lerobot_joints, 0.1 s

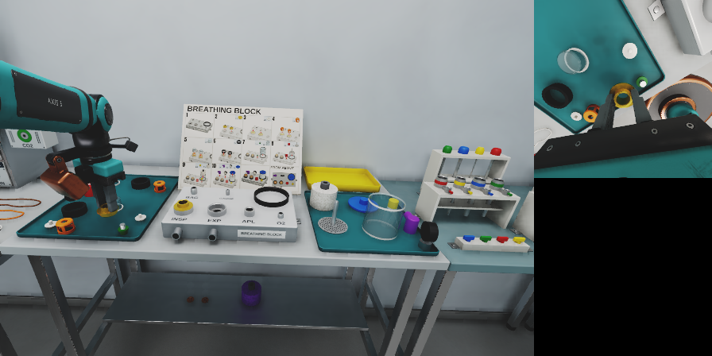R joints 5 -4 111 0 73 -144, 601 -51 78, 0 0 -100, -66 -75 0, 29. Camera -76 -241 436, 86 -29 -41, -30 -95 4
{"j1.pos": 5.5, "j2.pos": -4.2, "j3.pos": 110.7, "j4.pos": 0.2, "j5.pos": 73.3, "j6.pos": -144.4, "grip.pos": 26}

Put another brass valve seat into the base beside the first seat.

{"j1.pos": 12.1, "j2.pos": -5.0, "j3.pos": 107.3, "j4.pos": 0.2, "j5.pos": 77.6, "j6.pos": -149.5, "grip.pos": 0}
